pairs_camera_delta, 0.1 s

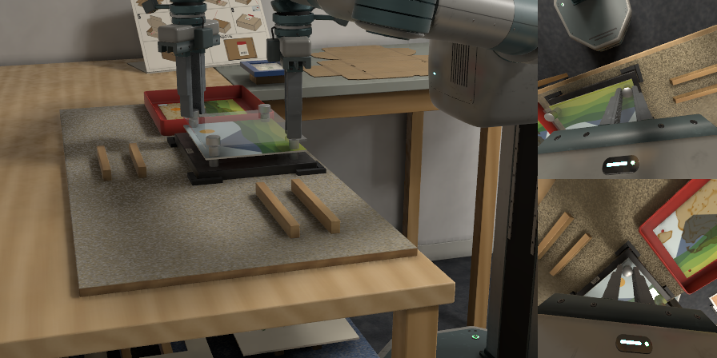R -148 -136 1605, 1 95 31, 57 -26 78, 23. L 43 -88 1452, 1 95 31, 8 31 -95, 24. Base. Camera 452, -1 -95 -31

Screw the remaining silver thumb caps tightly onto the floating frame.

R: position x=+0 y=+0 z=+0 rotation rx=+0.4 ry=+28.5 rz=+9.3 grip=-23 | L: position x=+1 y=+0 z=+0 rotation rx=+0.4 ry=+28.5 rz=+9.3 grip=-24 | base forward=+0 left=+0 turn_left=+0.0
